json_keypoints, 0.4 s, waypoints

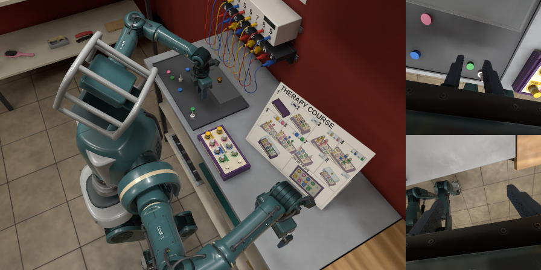R 321 -452 1048, 0 0 -100, 0 -100 0, 110. L 432 217 898, 0 0 -100, 2 -100 0, 33. Base. Camera 20 -622 1937, 25 50 -83, 89 -45 0
{"right": {"points": [320.6, -452.5, 1168.4, 320.7, -387.4, 1048.4, 320.7, -517.4, 1048.3]}, "left": {"points": [431.6, 217.2, 1017.5, 432.4, 190.4, 897.6, 431.2, 243.3, 897.5]}, "base": [0.0, 0.0, 0.000]}

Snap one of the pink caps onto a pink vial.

{"right": {"points": [320.7, -452.5, 1168.2, 320.7, -387.5, 1048.2, 320.7, -517.5, 1048.2]}, "left": {"points": [467.1, 322.1, 999.6, 468.1, 295.9, 879.6, 466.8, 348.9, 879.7]}, "base": [0.0, 0.1, 0.000]}
